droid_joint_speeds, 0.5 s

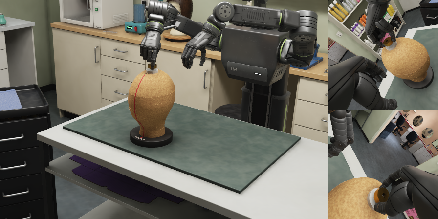R joints 117 21 -103 58 104 -65 11, 671 -102 1154, 2 -3 -100, 90 43 1, 13, tips 9 24 105, 16 62 106, 5 38 58, -9 35 52, -18 34 47. L joints 124 21 -105 76 -74 62 -154, 594 18 1164, 0 0 -100, -87 50 0, 45, tips 13 -10 104, 18 -68 105, 3 -68 106, -11 -69 102, -23 -70 91. Torso joints 675. Base. Camera 1912 842 1591, -76 -54 -36, -59 81 2

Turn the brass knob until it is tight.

[0.00, 0.00, 0.00, 0.00, 0.00, 0.00, 0.00, 0.75, -0.006, -0.033, 0.004, -0.003, 0.030, 0.002, 0.000, 0.000, 0.000, 0.000, 0.000, 0.000, 0.000, 0.000, 0.000, 0.00, 0.00, 0.00, 0.00, 0.00, 0.00, 0.00, 0.44, 0.000, 0.000, 0.000, 0.000, 0.000, 0.000, 0.000, 0.000, 0.000, 0.000, 0.000, 0.000, 0.000, 0.000, 0.000, 0.000, 0.000, 0.000, 0.000]
